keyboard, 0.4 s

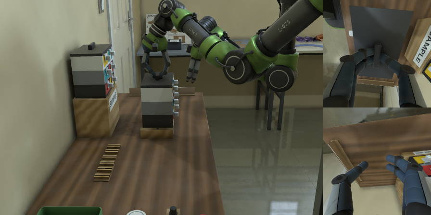R 114 406 1457, -25 97 1, -7 -1 -100, 40, tips 0 -29 145, 12 28 147, -12 28 146. L -24 331 1241, 6 100 1, -100 6 6, 7, tips 0 12 144, 12 -12 146, -12 -12 146. Base. Camera 542, -1 35 94, 100 3 0

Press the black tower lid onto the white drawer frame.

L> r10 x7 thumb 0 18 10 index 0 -19 10 middle 0 -21 13
